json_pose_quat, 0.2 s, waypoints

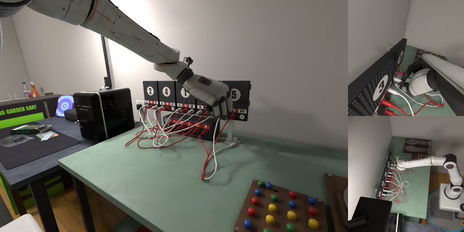R 720 -163 906, 39 -6 -92, 0 -100 7, 0, tips 31 57 176, 31 78 177, 8 62 105, -14 57 94, -30 55 84. Base. Camera 130 -386 1097, 77 58 -28, 59 -81 -6
{"arm": {"position": [0.720, -0.163, 0.906], "rotation": [0.032, 0.979, 0.004, 0.199], "gripper": 0.000, "thumb": [0.031, 0.057, 0.176], "index": [0.031, 0.078, 0.177], "middle": [0.008, 0.062, 0.105], "ring": [-0.014, 0.057, 0.094], "little": [-0.030, 0.055, 0.084]}, "base": [0.000, 0.000, 0.000]}

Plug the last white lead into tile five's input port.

{"arm": {"position": [0.721, -0.163, 0.907], "rotation": [0.032, 0.979, 0.005, 0.200], "gripper": 0.004, "thumb": [0.035, 0.042, 0.177], "index": [0.031, 0.087, 0.177], "ring": [-0.014, 0.058, 0.094]}}
